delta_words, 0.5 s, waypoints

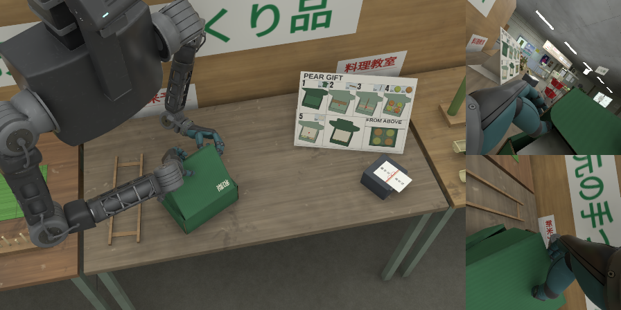R -207 1342 902, 50 78 37, -62 2 78, 54, tips 15 13 125, 21 84 126, 4 79 125, -12 77 122. L -121 1404 988, 29 28 -91, -95 14 -26, 17, tips 15 -31 124, 24 -63 126, 7 -63 125, -10 -40 66. Base. Camera 2349, -3 82 57, 100 4 0

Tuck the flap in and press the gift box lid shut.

R down 1 tipaway 0 close 15t502506499i500494500m500500499r500499500 L left 26 up 18 away 56 open 1t500501500i500500500m500500500r500500500 B500500500
